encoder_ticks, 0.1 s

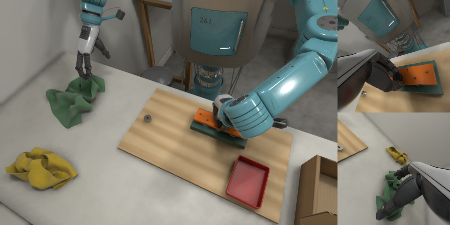R joints 45 94 -33 137 63 -69 61, 420 -374 129, 0 0 -100, 98 -18 0, 96, tips 15 -12 123, 21 106 124, 4 106 125. L joints 98 8 -96 46 126 -103 -116, 515 78 80, 0 0 -100, 92 40 0, 23, tips 15 -27 125, 21 -65 126, 4 -64 125. Torso joints 265. Base. Camera 851 28 592, -53 -19 -83, -27 96 -5
2565,3118,1672,3601,2763,1259,2738,96,15,-12,123,21,106,124,4,106,125,3168,2138,961,2570,3483,877,724,23,15,-27,125,21,-65,126,4,-64,125,265,0,0,2048

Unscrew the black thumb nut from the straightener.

2565,3119,1672,3602,2763,1258,2739,96,15,-12,123,21,106,124,4,106,125,3164,2247,979,2721,3506,1032,952,8,16,-36,122,21,-63,124,4,-64,124,265,0,0,2048
